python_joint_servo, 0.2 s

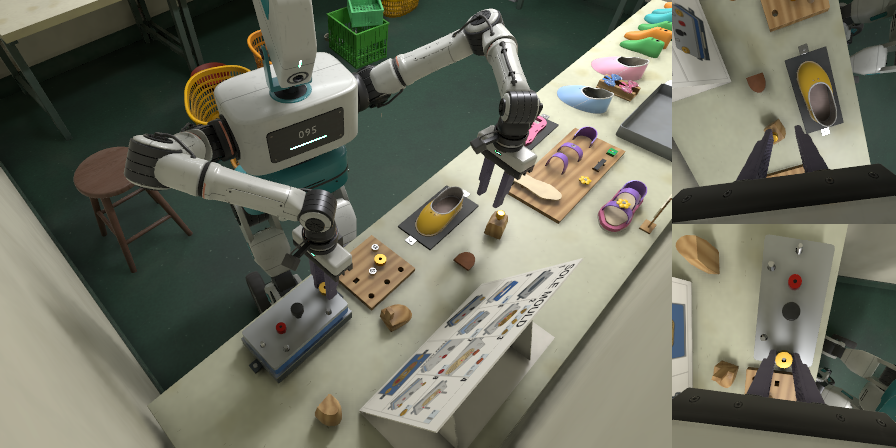R joints 132 23 -127 95 -52 73 129, 463 -125 84, 0 -1 -100, -97 -26 0, 29. L joints -40 130 48 93 119 -89 127, 460 330 133, 0 1 -100, -99 -10 0, 40. Torso joints 207. Base. Camera 954 -328 954, -57 28 -77, 48 88 -4
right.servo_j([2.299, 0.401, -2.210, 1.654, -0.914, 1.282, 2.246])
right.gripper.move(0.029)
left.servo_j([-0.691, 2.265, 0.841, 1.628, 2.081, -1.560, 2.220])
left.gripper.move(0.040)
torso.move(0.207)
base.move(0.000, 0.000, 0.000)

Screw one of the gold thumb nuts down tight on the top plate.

right.servo_j([2.320, 0.386, -2.241, 1.655, -0.885, 1.264, 2.528])
right.gripper.move(0.044)
left.servo_j([-0.690, 2.265, 0.841, 1.628, 2.082, -1.561, 2.221])
